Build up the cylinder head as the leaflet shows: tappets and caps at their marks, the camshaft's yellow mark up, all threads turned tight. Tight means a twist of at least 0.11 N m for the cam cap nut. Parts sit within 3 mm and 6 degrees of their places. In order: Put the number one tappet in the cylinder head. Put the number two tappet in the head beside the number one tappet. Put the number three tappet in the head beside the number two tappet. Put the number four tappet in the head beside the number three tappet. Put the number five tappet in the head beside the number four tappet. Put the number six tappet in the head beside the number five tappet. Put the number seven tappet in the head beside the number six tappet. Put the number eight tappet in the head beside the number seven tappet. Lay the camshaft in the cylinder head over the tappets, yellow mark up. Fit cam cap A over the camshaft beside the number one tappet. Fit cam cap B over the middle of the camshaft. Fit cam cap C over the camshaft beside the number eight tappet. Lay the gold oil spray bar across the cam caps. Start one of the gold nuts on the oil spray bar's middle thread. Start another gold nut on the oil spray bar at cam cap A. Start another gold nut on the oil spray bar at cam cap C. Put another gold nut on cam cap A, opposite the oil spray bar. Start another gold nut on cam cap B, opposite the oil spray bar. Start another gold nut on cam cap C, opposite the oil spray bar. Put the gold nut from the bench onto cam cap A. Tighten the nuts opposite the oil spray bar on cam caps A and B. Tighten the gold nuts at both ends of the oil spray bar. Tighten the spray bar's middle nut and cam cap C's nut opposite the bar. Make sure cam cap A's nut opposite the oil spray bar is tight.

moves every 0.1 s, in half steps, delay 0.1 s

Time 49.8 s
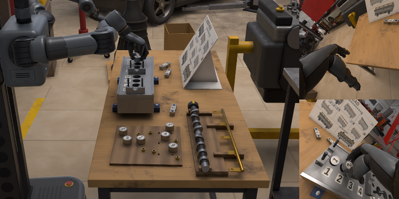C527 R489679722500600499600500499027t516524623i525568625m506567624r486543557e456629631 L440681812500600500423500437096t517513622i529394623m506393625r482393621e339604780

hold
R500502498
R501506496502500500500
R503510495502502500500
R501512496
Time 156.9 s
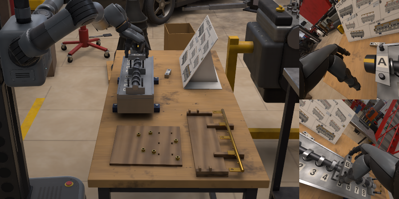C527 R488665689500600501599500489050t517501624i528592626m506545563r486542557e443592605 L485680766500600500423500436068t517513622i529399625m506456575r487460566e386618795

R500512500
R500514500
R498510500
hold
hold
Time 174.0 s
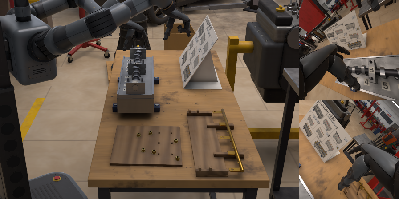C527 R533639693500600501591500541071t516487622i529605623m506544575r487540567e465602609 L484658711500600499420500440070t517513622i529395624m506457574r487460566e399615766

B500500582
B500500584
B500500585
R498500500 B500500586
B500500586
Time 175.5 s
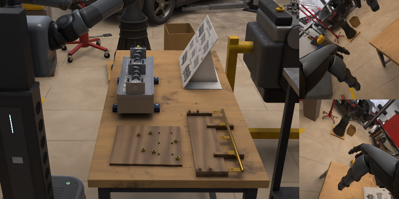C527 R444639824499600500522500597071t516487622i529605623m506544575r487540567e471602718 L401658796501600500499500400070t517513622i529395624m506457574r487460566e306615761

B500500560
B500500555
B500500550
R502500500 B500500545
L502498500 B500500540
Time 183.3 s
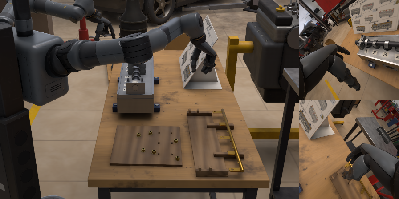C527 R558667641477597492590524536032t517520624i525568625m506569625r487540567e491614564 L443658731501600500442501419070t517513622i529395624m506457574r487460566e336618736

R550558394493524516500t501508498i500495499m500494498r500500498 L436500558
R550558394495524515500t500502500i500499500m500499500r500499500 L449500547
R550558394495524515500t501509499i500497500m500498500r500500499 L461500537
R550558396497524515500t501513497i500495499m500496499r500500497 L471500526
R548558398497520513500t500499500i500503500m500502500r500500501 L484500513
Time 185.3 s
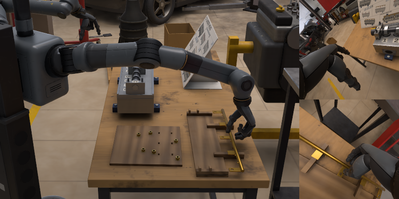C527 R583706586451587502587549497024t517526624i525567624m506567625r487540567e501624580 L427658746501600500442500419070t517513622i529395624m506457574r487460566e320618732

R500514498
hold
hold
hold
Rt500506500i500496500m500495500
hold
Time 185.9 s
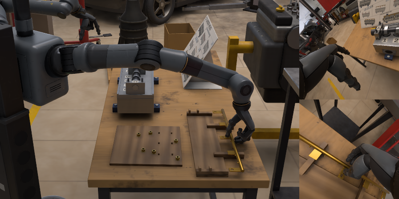C527 R583709585451587502587549497024t517527624i525567624m506567625r487540567e502625580 L427658746501600500442500419070t517513622i529395624m506457574r487460566e320618732

Ri500496500m500495500
Rt500499500i500496500m500495500
Ri500496500m500495500
Ri500496500m500495500
Ri500496500m500495500
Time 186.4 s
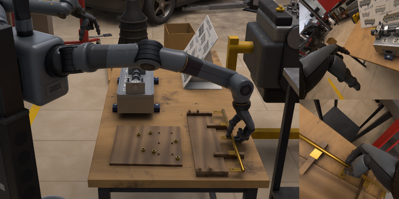C527 R583709585451587502587549497014t517530624i525561624m506559625r487540567e502625580 L427658746501600500442500419070t517513622i529395624m506457574r487460566e320618732

Ri500496500m500494500
Ri500495500m500500499
Ri500495500m500501499
Ri500495500
Rt501506499i500499499m500496499r500500499
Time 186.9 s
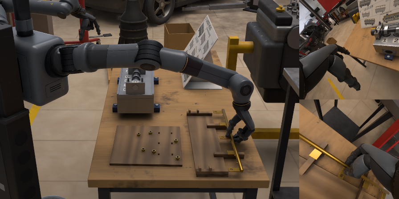C527 R583709585451587502587549497011t517528624i524555625m506556624r487540567e502625580 L427658746501600500442500419070t517513622i529395624m506457574r487460566e320618732

Rt501513497i500497498m500493498r500500498
Rt502519495i500494497m500491497r500500497
Rt502518494i499493497m500491496r500500497
Rt502518495i499492497m500490496r500500497
Rr500500497
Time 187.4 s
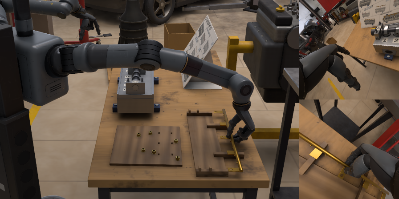C527 R583709585451587502587549497007t517531623i524555624m506554625r487540564e502625580 L427658746501600500442500419070t517513622i529395624m506457574r487460566e320618732

Rr500500497
Rr500500497
Rr500498498
hold
hold
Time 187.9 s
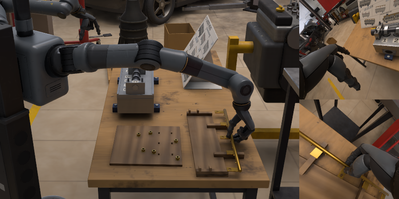C527 R583709585451587502587549497007t517531624i524554624m506554625r487538559e502625580 L427658746501600500442500419070t517513622i529395624m506457574r487460566e320618732

hold
hold
hold
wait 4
R500484502
R499464504
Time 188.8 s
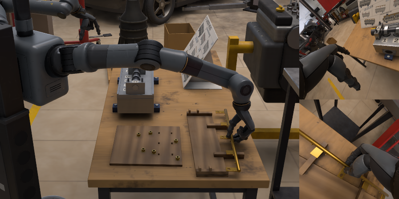C527 R584708586451587502587549497007t517531624i524555624m506554625r487538559e501624580 L427658746501600500442500419070t517513622i529395624m506457574r487460566e320618732

R489448515
R475440530
R458444552
R445454571500500502500
R439460580
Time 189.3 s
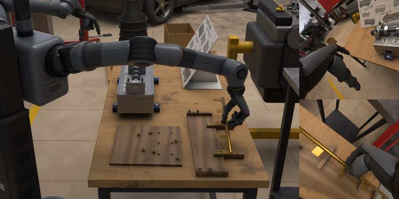C527 R575694596451587502587549496007t517531624i524555624m506554625r487538559e494617568 L427658746501600500442500419070t517513622i529395624m506457574r487460566e320618732

R439462582
R439464582
R437466582
R437468580500498502500
R437468580
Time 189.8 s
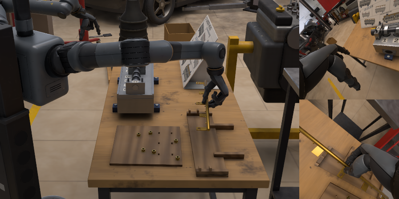C527 R559685619451587502587549497007t517531624i524555624m506554625r487538559e490616562 L427658746501600500442500419070t517513622i529395624m506457574r487460566e320618732

R439468582
R439470582
R437470582500498500500
R437470582
R437472580
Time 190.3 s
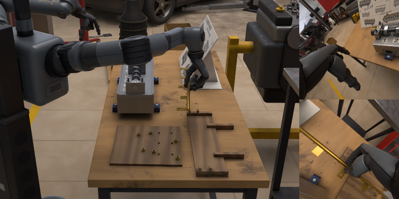C527 R542677641451587501587549498007t517531624i524555624m506554625r487538559e492614566 L427658746501600500442500419070t517513622i529395624m506457574r487460566e320618732

R437472582
R437472582e514480540
R437474582
R437472582500498500500
R437476580
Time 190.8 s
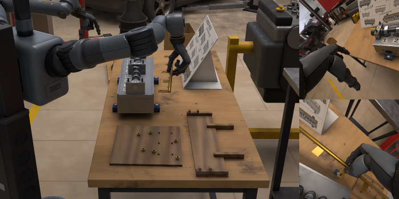C527 R525670664451587501587549498007t517531624i524555624m506554625r487538559e496610577 L427658746501600500442500419070t517513622i529395624m506457574r487460566e320618732

R437478582
R437480582
R442482575
R449486568
R460496551e499486547
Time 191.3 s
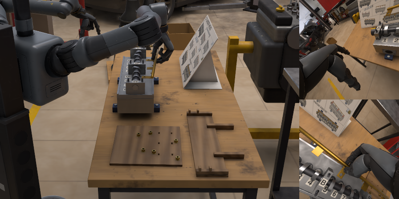C527 R509665686451587501587549498007t517531624i524555624m506554625r487538559e499605594 L427658746501600500442500419070t517513622i529395624m506457574r487460566e320618732

R471504537e499490533
R485502517e499496516
Re499498504
hold
R500498500
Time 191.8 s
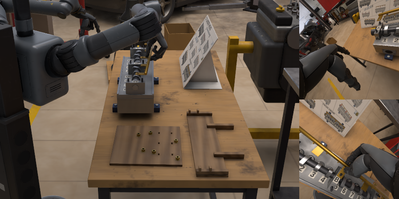C527 R505666691450587501587550498007t517531624i524555624m506553625r487538559e499604599 L427658746501600500442500419070t517513622i529395624m506457574r487460566e320619732

R500498500502498502500
R504498497503490504500
R507498494505486503500
R505498497504490501500
R502498498
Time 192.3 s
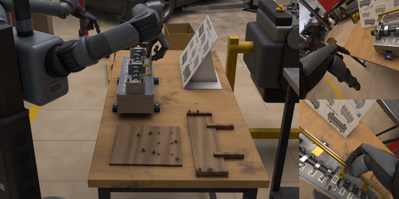C527 R506665690449586500586551506007t517531624i524555624m506553625r487538559e499605597 L427658746501600500442500419070t517513622i529395624m506457574r487460566e320619732

hold
hold
hold
hold
R500506500499500504500
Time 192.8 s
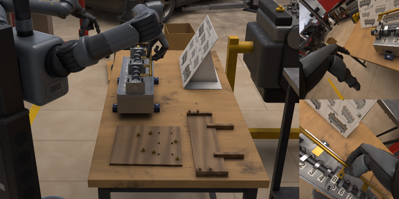C527 R506665690449586500586551506007t517531624i524555624m506553625r487538559e499605597 L427658746501600500442500419070t517513622i529395624m506457574r487460566e320619732

R500514500
R502514500
R500510500
R500510500
R500512500
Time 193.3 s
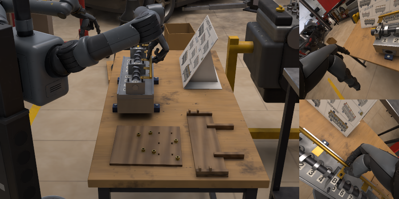C527 R506669690447585499585552506007t517531624i524555624m506553625r487538559e499606598 L427658746501600500442500419070t517513622i529395624m506457574r487460566e320619732

R500510500
hold
hold
hold
R502502498
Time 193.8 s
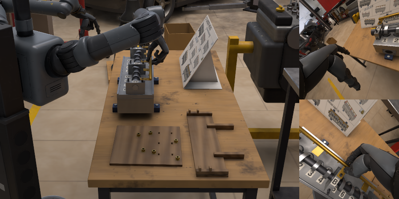C527 R506670690447585499585552506007t517531624i524555624m506553625r487538559e500606598 L427658746501600500442500419070t517513622i529395624m506457574r487460566e320619732

R502506498
R502508500
R502506500
R502504500
hold
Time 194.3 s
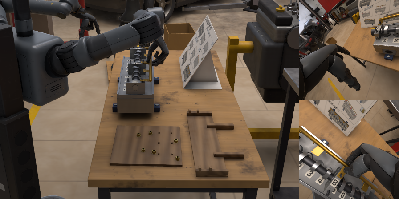C527 R506672690447585499585552506007t517531624i524555624m506553625r487538559e500607598 L427658746501600500442500419070t517513622i529395624m506457574r487460566e320619732

hold
hold
R502490500500498500500
R502482500
R502476500
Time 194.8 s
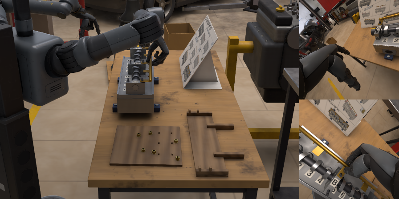C527 R506671690447585499585553507007t517530624i524555624m506553625r487538559e500606598 L427658746501600500442500419070t517513622i529395624m506457574r487460566e320619732

R502474500
R502474500
R502478500
R500486500
R500494500
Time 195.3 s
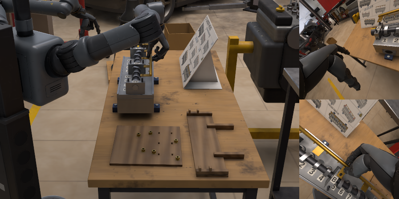C527 R506666690447585499585552507007t518531624i524555624m506553625r487538559e499605597 L427658746501600500442500419070t517513622i529395624m506457574r487460566e320619732

hold
hold
R498504500502498498500
R498510500503498495500
R498510498
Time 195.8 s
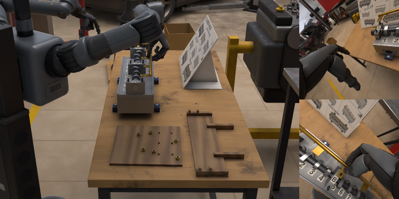C527 R506667690449586499586551508007t518531624i524555624m506553625r487538559e499606597 L427658746501600500442500419070t517513622i529395624m506457574r487460566e320619732

R498510498
R500512500
R500514500
hold
hold
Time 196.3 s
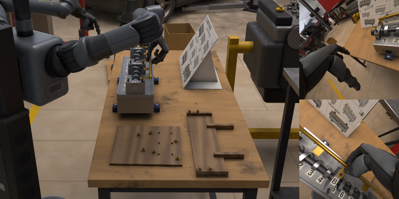C527 R506670690449586499586551508007t518531624i524555624m506553625r487538559e500606597 L427658746501600500442500419070t517513622i529395624m506457574r487460566e320619732

hold
R500488500
R502480500
R502476500
R502478500500500498500e496488499
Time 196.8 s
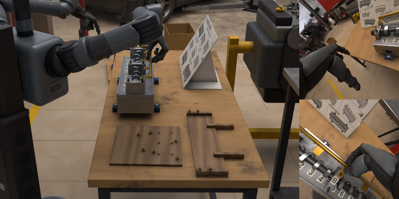C527 R506667690449586499586550508007t518531624i524555624m506553625r487538559e499606597 L427658746501600500442500419070t517513622i529395624m506457574r487460566e320619732

R500486500
hold
hold
hold
R502506498502502508500
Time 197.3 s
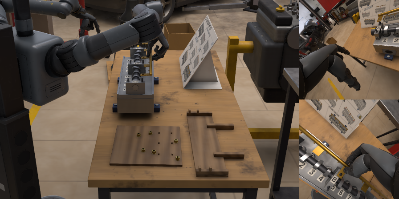C527 R506665690450587499586550508007t518531624i524555624m506553625r487538559e499605597 L427658746501600500442500419070t517513622i529395624m506457574r487460566e320618732

R504514497503502514500
R502514500
R502510500
R498512500
R498514498
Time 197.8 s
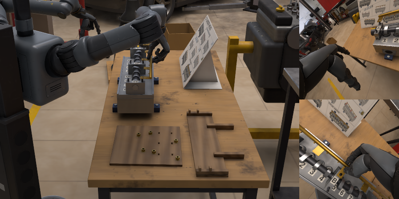C527 R506669690445583501583555508007t518531624i524555624m506553625r487538559e500606597 L427658746501600500442500419070t517513622i529395624m506457574r487460566e320618732

hold
hold
R502500500500500500500
hold
R502498500
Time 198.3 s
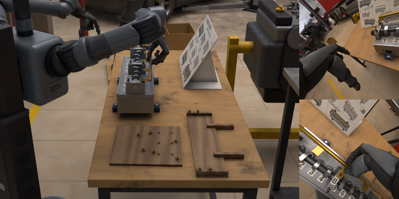C527 R506670690445583501583555508007t518531624i524555624m506553625r487538559e500606597 L427658746501600500442500419070t517513622i529395624m506457574r487460566e320618732

R504490499
R504482499
R504476501
R504476501
R502486500
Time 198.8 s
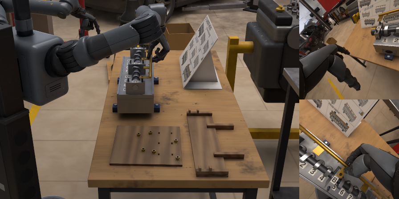C527 R507666690445583501583555508007t518531624i524555624m506553625r487538559e499606597 L427658746501600500442500419070t517513622i529395624m506457574r487460566e320618732

hold
R498498500
hold
hold
hold
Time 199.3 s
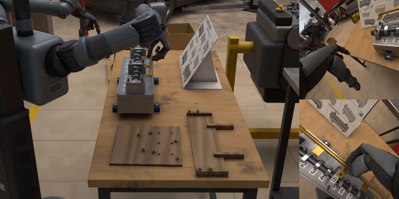C527 R507666690445583501583555508007t518531624i524555624m506553625r487538559e499606597 L427658746501600500442500419070t517513622i529395624m506457574r487460566e320618732

R496504499498498500500
R492510500498498498500
R494512501
R498510500
R500510498
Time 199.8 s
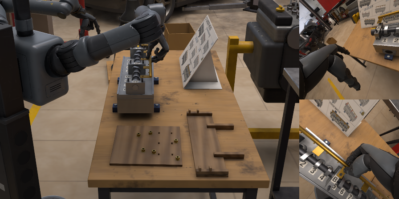C527 R505668690445584499583555508007t518531624i524555624m506553625r487538559e500606597 L427658746501600500442500419070t517513622i529395624m506457574r487460566e320618732

R500512498
R500508500
hold
hold
hold
R500504498
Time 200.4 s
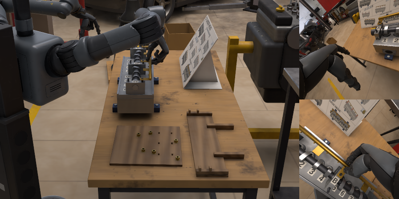C527 R505670690445584499583555508007t518531624i524555624m506553625r487538559e500607597 L427658746501600500442500419070t517513622i529395624m506457574r487460566e320618732

R500510500
R502512500
R500508500
hold
hold
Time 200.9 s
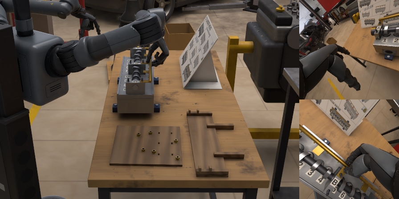C527 R506673690445584499583555508007t518531624i524555624m506553625r487538559e500607598 L427658746501600500442500419070t517513622i529395624m506457574r487460566e320618732

hold
hold
R500502500t500509498i500496499m500496498
Rt501500500i500499500m500499500
Rt500499500i500501500m500501500
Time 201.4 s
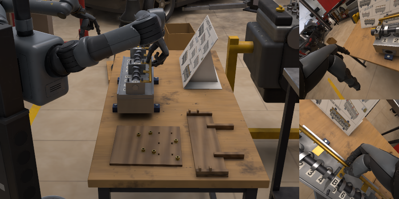C527 R506673690445584499583555508008t518530624i524556625m506554625r487538559e500607598 L427658746501600500442500419070t517513622i529395624m506457574r487460566e320618732

Rt500498500i500501500m500501500
Rt500498499i500502499m500502499
Rt500497499i500502499m500502499
Rt500494500i501511500m500513500r500501503
Rt499496500i501512500m500514499r500501505
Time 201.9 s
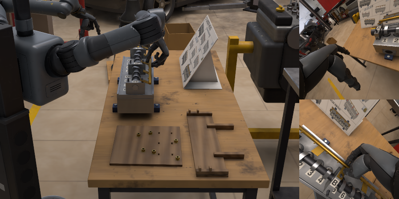C527 R506673690445584499583555508018t518526624i525560624m506559625r487538560e500607598 L427658746501600500442500419070t517513622i529395624m506457574r487460566e320618732

Rt499500500i501508500m500509499
R500498500500500498500i500501500m500502500r500501504
R500478500498498492500t500502500m500498500r500501503
R498456498500492482500
R494450499504482460500t500501500m500499500e489478486
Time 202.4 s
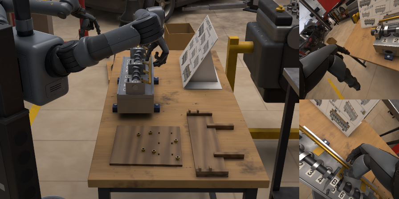C527 R506668690451587498587549511025t517526624i525567625m506567625r487540566e500606597 L427658746501600500442500419070t517513622i529395624m506457574r487460566e320618732

R490454500508474441500
R488458500511472436500
R489464498513474442500
R496478499509482463500
R500494498
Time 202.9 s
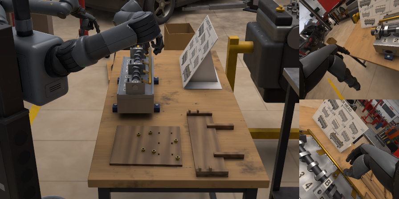C527 R505658690499600500594500533024t517526624i525567625m506567625r487540566e498604591 L427658746501600500442500419070t517513622i529395624m506457574r487460566e320618732

hold
hold
R498500500500500500500
hold
R500496500 L500496500
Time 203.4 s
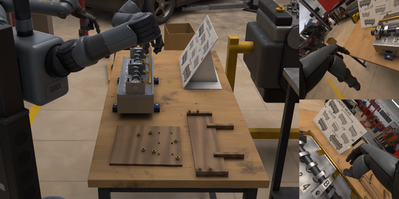C527 R505658690500600501594500533024t517526624i525567625m506567625r487540566e498604591 L427658746501600500442500419070t517513622i529395624m506457574r487460566e320618732

R500486500e498482502 L500486500e500482498
R500470500e498466502 L500470500e500464498
R500456500e500458500 L500456498e500456500
R500446498e500456500 L500446498e500456500
R500450498e500456500 L500448500e500456500
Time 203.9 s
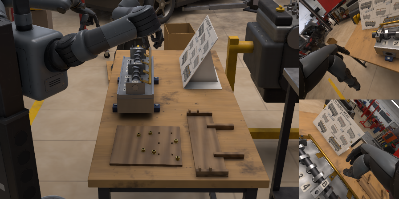C527 R505649690500600500594500533024t517526624i525567625m506567625r487540566e497595591 L427649746501600500442501419070t517513622i529395624m506457574r487460566e320610732

R500454500e500456502 L500454500e500456500
R500456502e500456502 L500456500e500456500
R500458500e500456502 L500458500e500456500
R500464500e500456502 L500462500e498458500
R500474500e500464502 L500474500e498464500
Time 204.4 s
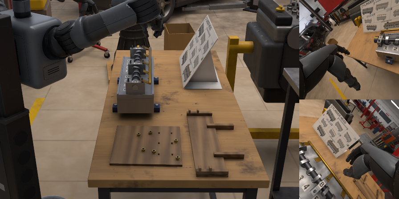C527 R505637690500600500594500533024t517526624i525567625m506567625r487540566e498583591 L427637746501600500442501419070t517513622i529395624m506457574r487460566e320598732

hold
hold
R500500500 L500500500
hold
hold
